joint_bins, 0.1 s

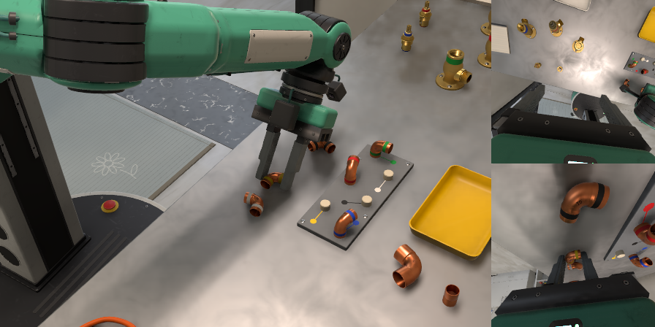R joints 97 -5 -118 77 -82 100 -10, 557 4 16, -2 -60 -80, 100 -3 0, 31. L joints 116 56 -104 92 105 -97 36, 602 374 245, 0 0 -100, 0 -100 0, 110. Torso joints 592. Camera 904 -583 688, -41 60 -69, 85 52 -5

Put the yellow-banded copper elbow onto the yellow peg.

129 128 129 129 129 129 128 55 128 128 128 128 128 128 128 255 128
